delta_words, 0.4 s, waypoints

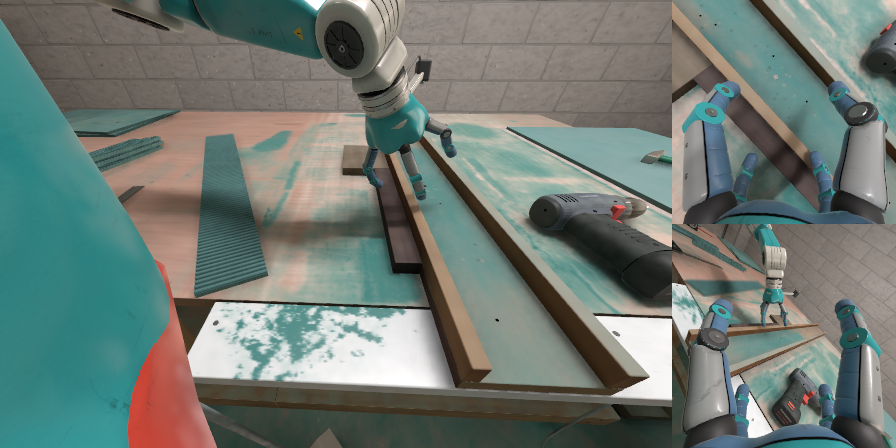R 313 29 50, -55 10 83, 83 14 54, 126, tips 0 -73 123, 72 0 123, 0 72 123, -72 0 123. L 123 160 359, 47 84 29, 88 -47 -4, 107, tips 0 65 124, 65 0 123, 0 -55 123, -54 0 126. Camera 244, 0 61 79, 100 0 0

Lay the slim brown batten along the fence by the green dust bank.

R right 0 L left 36 up 51 near 9 tipaway 6 cw 7 tipleft 7 open 19t500511498i511500498m500479498r478500496
